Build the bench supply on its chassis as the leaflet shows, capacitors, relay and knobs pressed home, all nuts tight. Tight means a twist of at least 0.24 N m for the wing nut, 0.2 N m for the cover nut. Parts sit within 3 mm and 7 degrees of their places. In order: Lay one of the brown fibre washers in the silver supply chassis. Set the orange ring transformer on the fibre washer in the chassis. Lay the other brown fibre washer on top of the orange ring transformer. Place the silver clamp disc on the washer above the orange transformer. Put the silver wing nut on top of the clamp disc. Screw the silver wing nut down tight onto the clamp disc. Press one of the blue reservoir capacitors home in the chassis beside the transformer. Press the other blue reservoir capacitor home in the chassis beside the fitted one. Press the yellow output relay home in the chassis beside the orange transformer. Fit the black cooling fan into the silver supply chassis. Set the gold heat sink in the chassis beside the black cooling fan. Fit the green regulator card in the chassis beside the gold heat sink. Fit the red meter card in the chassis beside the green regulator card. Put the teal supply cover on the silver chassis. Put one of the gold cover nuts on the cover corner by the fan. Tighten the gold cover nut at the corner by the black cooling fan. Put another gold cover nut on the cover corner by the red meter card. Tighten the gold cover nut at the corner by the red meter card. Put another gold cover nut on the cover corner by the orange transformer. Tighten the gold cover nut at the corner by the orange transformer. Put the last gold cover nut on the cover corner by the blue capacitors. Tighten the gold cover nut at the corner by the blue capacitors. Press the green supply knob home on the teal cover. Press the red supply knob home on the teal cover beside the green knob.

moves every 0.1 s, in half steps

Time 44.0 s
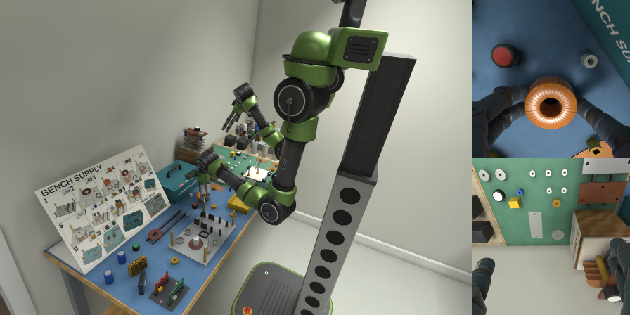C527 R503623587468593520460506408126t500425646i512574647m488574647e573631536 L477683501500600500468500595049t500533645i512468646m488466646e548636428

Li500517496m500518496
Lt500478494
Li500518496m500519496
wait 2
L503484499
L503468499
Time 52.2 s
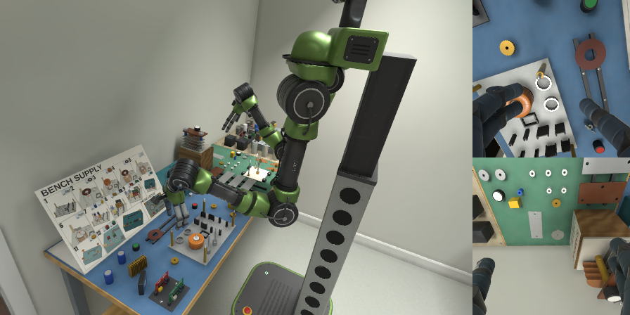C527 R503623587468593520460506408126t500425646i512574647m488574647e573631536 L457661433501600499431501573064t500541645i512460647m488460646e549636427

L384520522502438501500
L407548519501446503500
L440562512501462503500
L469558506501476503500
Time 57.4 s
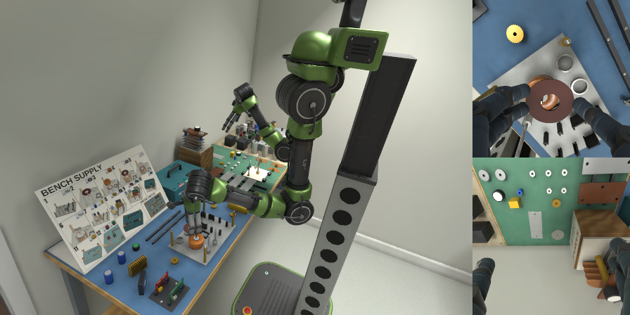C527 R504623587468593520460506408126t500425646i512574647m488574647e573631536 L476667430498600500460499592048t500533646i512468647m488468646e565634430

L531526494
hold
hold
hold
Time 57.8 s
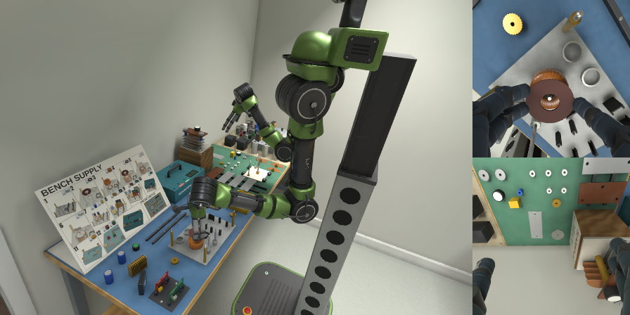C527 R503623587468593520460506408126t500425646i512574647m488574647e573631536 L479670429499600501468499595048t500533646i512468647m488468646e568634431

hold
L503508499502500501500
L504518498503500502500
L504526498
L503526499503500502500
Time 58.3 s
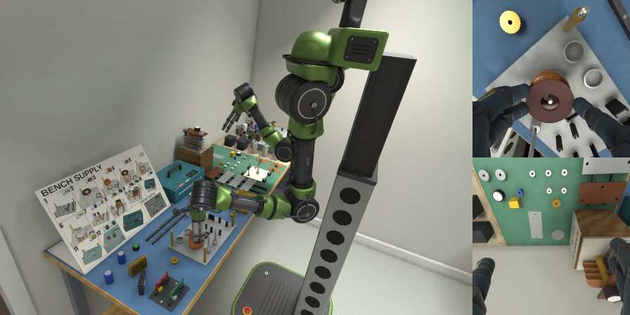C527 R503623587468593520460506408126t500425646i512574647m488574647e573631536 L479673429498600502468497595048t500533646i512468647m488468646e568634432

L503520499
L503514499
L503512499
hold
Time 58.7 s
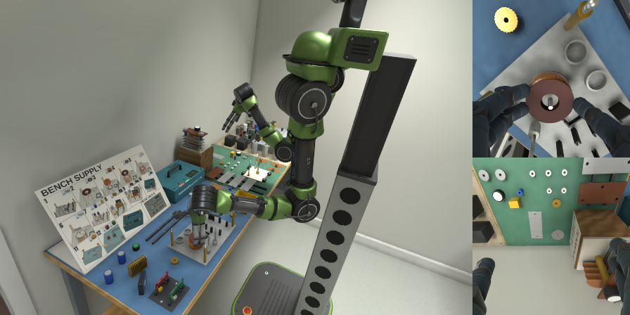C527 R503623587468593520460506408126t500425646i512574647m488574647e573631536 L479676429498600503468497595048t500533646i512468647m488468646e569634432

L502506501
hold
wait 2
Lt500498499m500501500
Lt500501500i500500501m500500501
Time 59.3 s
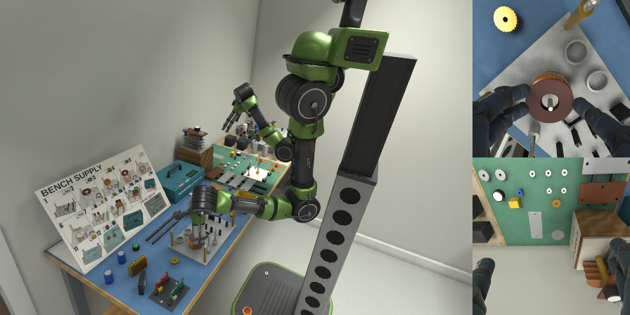C527 R504623587468593520460506408126t500425646i512574647m488574647e573631536 L479676429498600503468497595048t500533645i512468647m488468646e569633432

Lt500502500i500498500m500498500
Lt500503500i500497500m500497500
Lt500504500i500496500m500496500
Lt500505500i500493500m500494500
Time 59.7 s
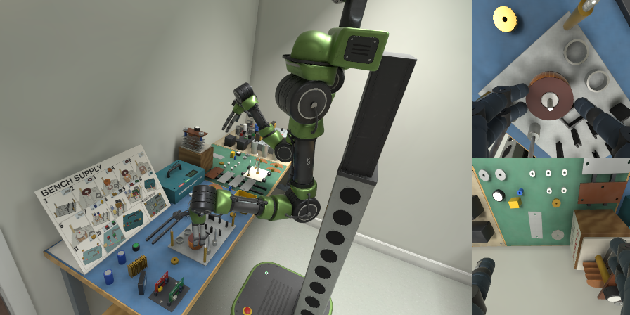C527 R503623587468593520460506408126t500425646i512574647m488574647e573631536 L479676429498600503468497595054t500536645i512466647m488465646e569633432

Li500493500
Li500496500m500498500
Li500499500
hold
L501492498
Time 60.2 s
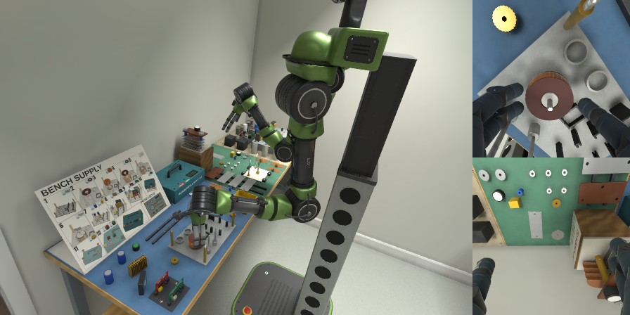C527 R503623587468593520460506408126t500425646i512574647m488574647e573631536 L480676429498600503468497595062t500540645i512460647m488461646e569633432

L501478498
L501464498
L503456499
L503460499
